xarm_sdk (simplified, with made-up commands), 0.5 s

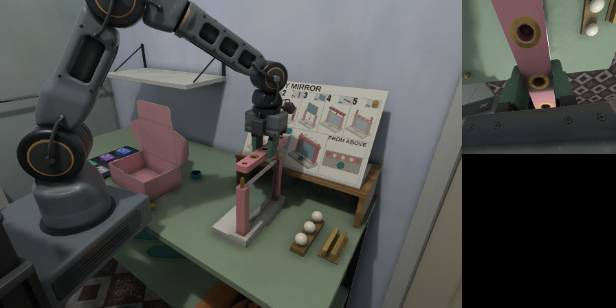R 354 -358 238, -1 0 -100, -21 -98 0, 32. Base. Camera -261 -525 523, 83 36 -42, 39 -92 -1
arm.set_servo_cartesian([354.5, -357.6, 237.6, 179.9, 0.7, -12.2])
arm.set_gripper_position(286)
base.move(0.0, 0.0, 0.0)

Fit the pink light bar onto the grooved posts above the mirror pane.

arm.set_servo_cartesian([357.6, -349.9, 220.6, 180.1, -0.1, -11.9])
arm.set_gripper_position(0)
